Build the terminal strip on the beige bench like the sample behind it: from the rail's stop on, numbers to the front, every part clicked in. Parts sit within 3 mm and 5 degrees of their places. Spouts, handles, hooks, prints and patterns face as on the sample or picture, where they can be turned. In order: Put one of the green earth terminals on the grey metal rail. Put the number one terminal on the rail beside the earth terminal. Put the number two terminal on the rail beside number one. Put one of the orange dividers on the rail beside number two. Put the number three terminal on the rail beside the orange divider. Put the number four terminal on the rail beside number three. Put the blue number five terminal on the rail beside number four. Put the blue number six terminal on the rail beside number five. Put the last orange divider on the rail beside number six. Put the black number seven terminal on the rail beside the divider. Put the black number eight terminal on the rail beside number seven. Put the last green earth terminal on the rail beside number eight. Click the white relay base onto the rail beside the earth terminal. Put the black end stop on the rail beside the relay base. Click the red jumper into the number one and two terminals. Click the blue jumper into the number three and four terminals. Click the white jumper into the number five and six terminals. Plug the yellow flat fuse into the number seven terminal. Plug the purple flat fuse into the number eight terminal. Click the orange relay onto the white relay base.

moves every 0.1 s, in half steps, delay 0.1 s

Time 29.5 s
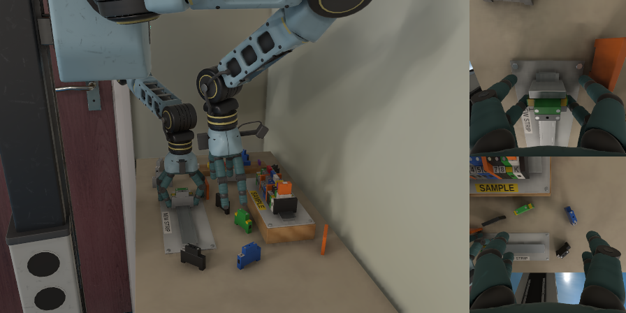C522 R500597437509600502522500402112t519434631i519566631m481566631r481434631e535494392 L470630483501600499598500521091t519554631i519446631m481466632r481534632e425554542

hold
hold
L497500501
L497496501
L497496501
hold
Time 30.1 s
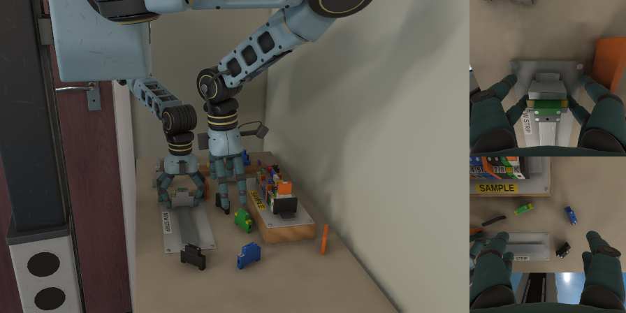C522 R500597437509600502522500402112t519434631i519566631m481566631r481434631e535494392 L470630483501600499598500521091t519554631i519446631m481466632r481534632e425555542

hold
hold
L499496502
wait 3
R513500500500502500500t500512500i500488500m500488500r500512500e501504480 L498502499m500507499r500493499
R534500500501504498500t500506502i500491503m500491503r500509503e500514457 L498506499m500501500r500501500
R559498500502510496500t500503500i500497500m500497500r500503500e497522437 L497502501t500502500i500498500m500498500r500502500
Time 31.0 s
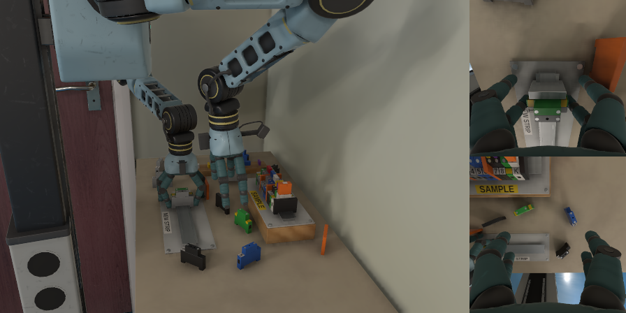C522 R501597437509600502521500402105t519440632i519561632m481561632r481439632e535494391 L470630483500600500598500521091t519554631i519446631m481465632r481534632e425555541

R581498498501514494500t500503499i500498499m500498499r500502499e494532422 L497496501t500505500i500495500m500496500r500504500
R606498498500524491500t500502498i500500498m500500498r500500498e489540415 L500482500t500506500i500494500m500487499r500512499
R625500495501532489500t500503499i500498499m500498499r500502499e487534432 L500466500t500501500i500498500m500481499r500520499
R637498494501536485500t500503500i500497500m500497500r500503500 L503444504t500496500i500503500m500484499r500516499
R640498493501538485500t500508502i500490502m500490502r500510502 L509426512502500501500i500505500
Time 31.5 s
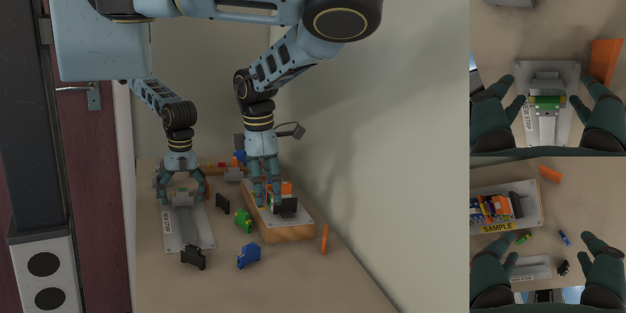C522 R522597437513599501506500400098t519443631i519557631m481557631r481443631e533500376 L470627483500600500598500521100t519558631i519442631m481452632r481548632e425554542

R640502498500538484500t500516502i500476502m500476502r500524502 L528414533508504502500m500497499
R637514499500538484500t500503501i500496501m500496501r500504501 L548416558514506503500
R627540500499536486500t500507500i500489500m500489500r500511500 L568434580519510503500
R609566500499532486500t500491499i500511498m500511498r500489498 L580456595520512504500
R577582501499522490500e505546550 L585478603522512505500
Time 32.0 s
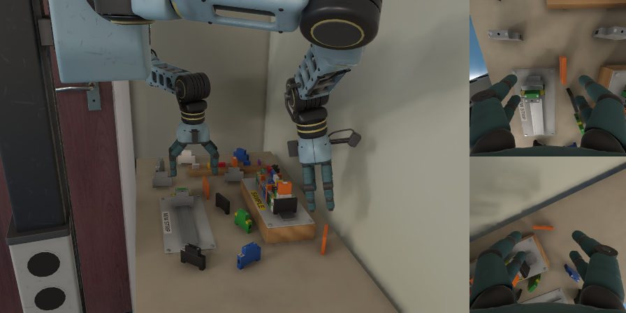C522 R552601436523597495478500403074t519454633i519544633m481544633r481456633e533503375 L479611494499600507599499517091t519554631i519446631m481446631r481554631e429550547

R545586501499514493500t500492498 L587490604523512503500
R520574501t500497499 L585500603523512503500
R506558501500502496500 L583508599522512501500
R500536500 L572522586518510501500
L557534567
